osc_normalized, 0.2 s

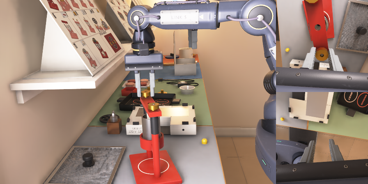R 402 -247 319, 0 0 -100, 26 -97 0, 32. L 554 135 237, 1 0 -100, 100 7 1, 29. Base. Camera 430 1012 500, 16 -95 -28, -99 -15 -7

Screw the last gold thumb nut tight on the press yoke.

[0.000, 0.000, 0.000, 0.000, 0.000, 0.000, 0.41, 0.001, 0.002, 0.000, 0.000, 0.000, -0.641, 0.55, 0.000, 0.000, 0.000]
